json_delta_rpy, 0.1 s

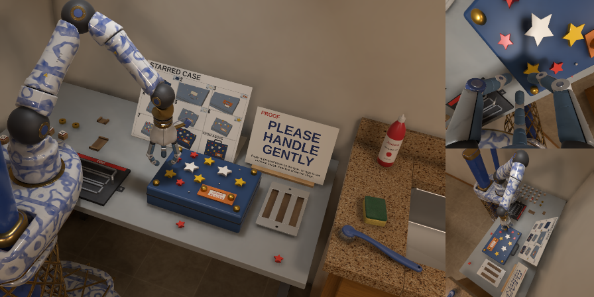R 277 -325 138, 2 -2 -100, -94 -35 -1, 32, tips 0 -24 146, 21 12 147, -21 12 147. Base. Camera -900 -744 1215, 76 15 -63, 26 -96 9

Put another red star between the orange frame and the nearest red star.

{"arm": {"position": {"x": 8.9, "y": 24.9, "z": -2.8}, "rotation": {"roll": -0.6, "pitch": 0.1, "yaw": 9.1}}}
